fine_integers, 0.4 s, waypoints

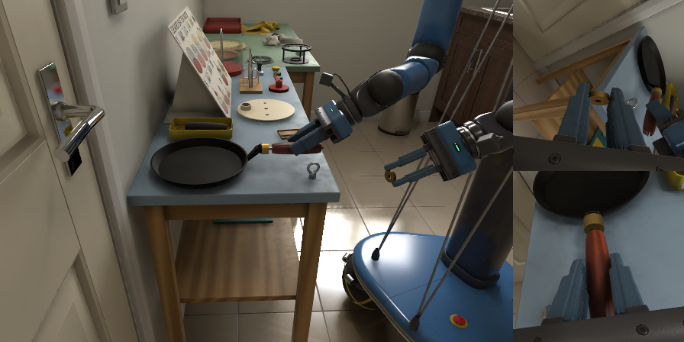R 552 -92 53, 77 -26 -58, -32 -95 0, 27. L 456 120 75, 84 -28 -47, 13 -73 68, 22. Base. Camera 911 544 418, -33 -79 -52, -93 37 1
55243,-9228,5276,26328,-4269,13558,2666,45612,11991,7498,22010,6150,11366,2161,0,0,0

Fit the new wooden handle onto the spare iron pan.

56062,-9483,5259,26280,-4197,13697,4766,45616,11983,7506,22010,6149,11364,24,-1,-11,-2
